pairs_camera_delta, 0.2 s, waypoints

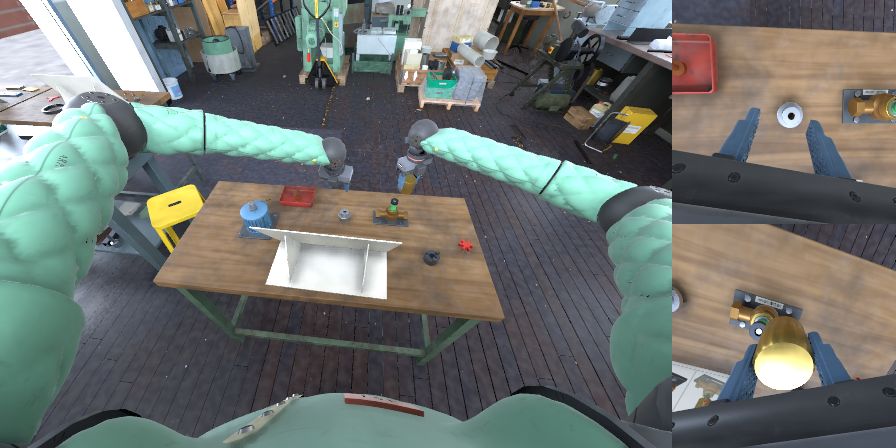R 270 -153 916, 1 58 81, 92 -33 23, 53. L 12 -143 925, 12 35 93, 95 24 -21, 52. Head -3 49. Camera 1633, 0 -65 -76

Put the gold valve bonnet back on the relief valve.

R: position x=-29 y=+17 z=+6 rotation rx=-3.6 ry=-3.9 rz=-4.5 grip=-11 | L: position x=-15 y=+6 z=+9 rotation rx=-0.1 ry=-1.0 rz=-1.1
